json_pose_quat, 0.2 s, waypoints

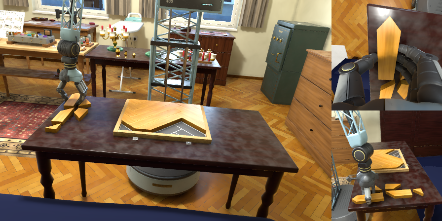R 395 -545 25, 0 -1 -100, -8 100 0, 48, tips 0 -35 175, 30 36 177, 0 36 177, -30 36 177. Camera 1653 -26 612, -90 0 -43, -4 100 8
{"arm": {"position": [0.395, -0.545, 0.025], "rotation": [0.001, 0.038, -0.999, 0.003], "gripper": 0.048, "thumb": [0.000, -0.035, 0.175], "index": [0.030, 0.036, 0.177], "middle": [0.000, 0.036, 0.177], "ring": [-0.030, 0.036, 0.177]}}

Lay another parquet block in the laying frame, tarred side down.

{"arm": {"position": [0.395, -0.544, 0.025], "gripper": 0.032, "thumb": [0.000, -0.022, 0.172], "index": [0.030, 0.028, 0.176], "middle": [0.000, 0.028, 0.176], "ring": [-0.030, 0.028, 0.176]}}
